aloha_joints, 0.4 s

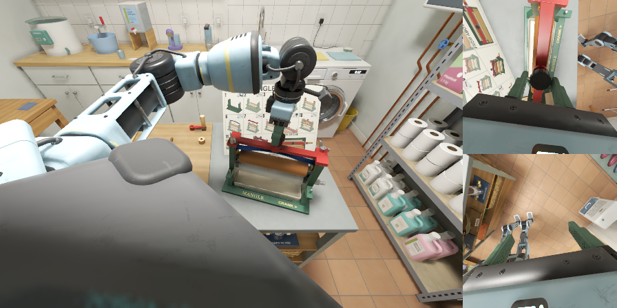R joints 14 116 21 131 121 -85 45, 307 -344 328, -1 0 -100, 0 -100 0, 110. L joints 109 44 -83 97 -86 98 -17, 501 235 247, -1 -2 -100, -94 -34 2, 46. Torso joints 475. Base. Head 45 46. Camera 124 57 576, 50 49 -72, 70 -71 0
[1.908, 0.769, -1.443, 1.687, -1.508, 1.714, -0.301, 0.42, 0.240, 2.029, 0.365, 2.290, 2.111, -1.482, 0.794, 1.00, 0.475, 0.000, 0.000, 0.000, 0.777, 0.800]

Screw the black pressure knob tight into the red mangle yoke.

[1.916, 0.768, -1.453, 1.698, -1.513, 1.712, 0.606, 0.42, 0.240, 2.028, 0.365, 2.290, 2.111, -1.482, 0.794, 1.00, 0.475, 0.000, 0.000, 0.000, 0.775, 0.800]
